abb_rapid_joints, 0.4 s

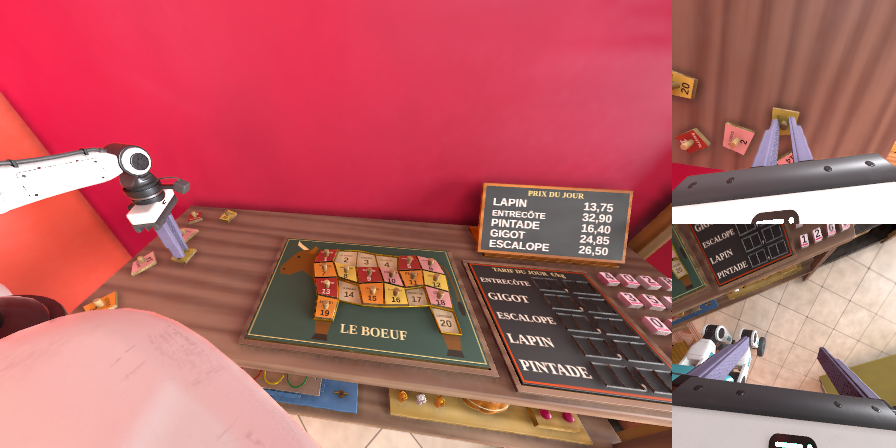R joints -5 115 31 109 -57 103 -149, 335 -382 269, 0 0 -100, 0 -100 0, 128. L joints 77 107 -86 88 94 -82 -62, 250 663 26, -1 0 -100, -66 -75 0, 18. Torso joints 266. Base. Head 36 38. Camera 140 51 467, 64 46 -62, 59 -81 0
T_ROB_R: MoveAbsJ [-4.9,114.8,31.1,109.4,-57.4,103.4,-148.6], vmax, fine, tool0;
T_ROB_R: g_MoveTo 128.0;
T_ROB_L: MoveAbsJ [77.1,107.3,-86.4,87.5,94.1,-81.8,-61.7], vmax, fine, tool0;
T_ROB_L: g_MoveTo 18.3;
Set_torso [265.7];
Set_base [0.0,0.0,0.0];
Set_head [36.0,38.0];

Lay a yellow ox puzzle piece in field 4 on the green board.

T_ROB_R: MoveAbsJ [-4.9,114.9,31.1,109.2,-57.2,103.5,-148.7], vmax, fine, tool0;
T_ROB_L: MoveAbsJ [79.4,107.5,-86.5,87.6,93.4,-83.8,-61.6], vmax, fine, tool0;
T_ROB_L: g_MoveTo 0.5;
Set_torso [264.3];
Set_head [35.8,38.0];
